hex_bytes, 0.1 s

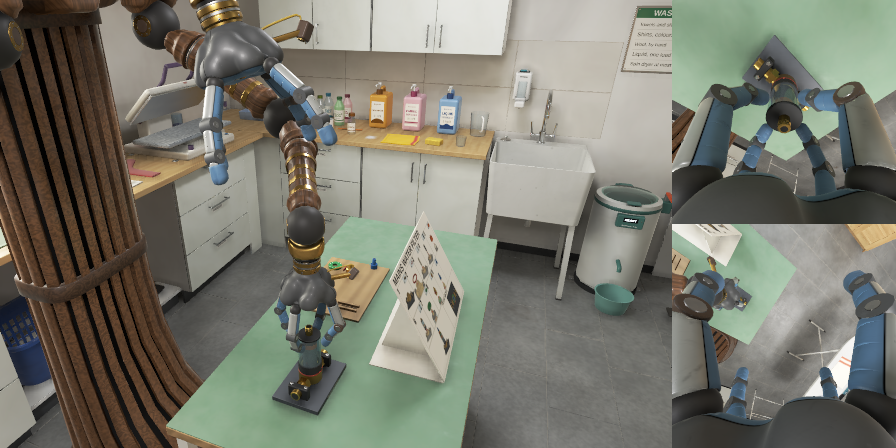R -102 200 679, 31 94 -15, -50 3 -87, 195, tips 0 -110 179, 109 0 179, 0 109 179, -109 0 179. L -65 697 861, 0 100 0, 91 0 -42, 63, tips 0 41 179, 41 -1 179, 0 -42 179, -42 0 179. Base. Camera 847, 0 43 90, 100 0 0

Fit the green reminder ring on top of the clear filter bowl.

8008008008008008000008008008008008008008008008008008008007FC8047CF800800800AD3800800800800800800800800800800800800800800800
